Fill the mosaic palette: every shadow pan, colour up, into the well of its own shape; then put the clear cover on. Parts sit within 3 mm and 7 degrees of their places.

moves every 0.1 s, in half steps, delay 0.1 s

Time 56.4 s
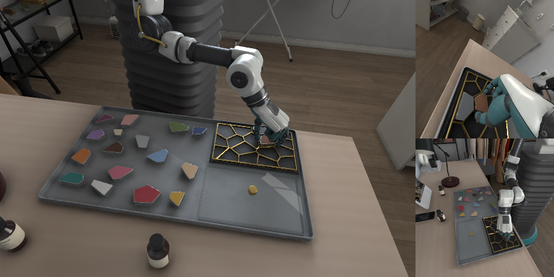C544 R552627385499600500592501460031t514516625i515578626m506544563r490543556l478542551e465574439

Rm500499507r500499506l501499505
Rt501500500m500500505
Rm500500503r500500504l500500503
Rm500501502
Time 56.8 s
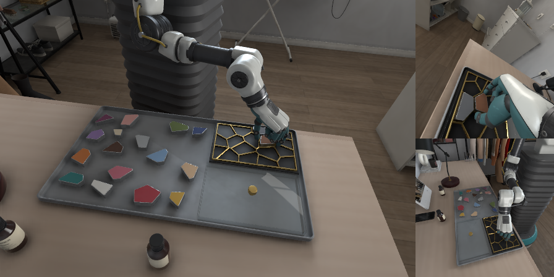C544 R552627385499600500592501460031t515515624i515578626m506543572r490541563l479539557e465574439

Rr500500502l500500502
R500494502
R500486502r500500501
R500480502
R500474502
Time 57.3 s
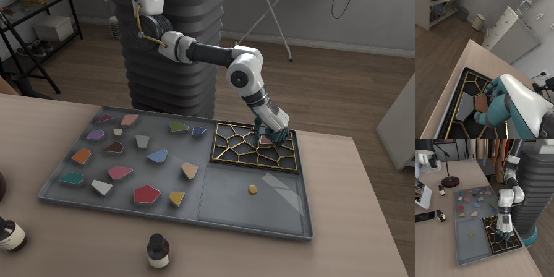C544 R552626385500600500592500460031t515515624i515579626m506544574r490541566l478539559e465574439

R495472497t500502500i501497500
R482468487t500507499i501493499m500500499r500500499l501500499
R463472474500498500500t500502500i500498500m500500501r499500500l501500500
R444474459500496500500t500506499i500494499m500500499r500500499
